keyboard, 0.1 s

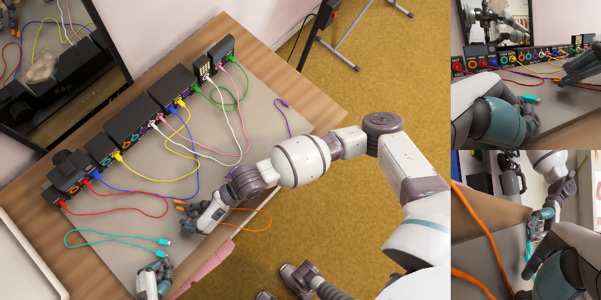R -125 1058 123, -75 64 16, -31 -13 -94, 8, tips 22 38 153, 24 78 155, 8 54 93. L -188 1101 -30, 29 82 49, 53 29 -80, 0, tips 46 -81 125, 29 -56 79, 8 -50 80. Base. Camera 1095, 0 95 31, 100 0 0

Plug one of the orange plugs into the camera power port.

R> a3 s4
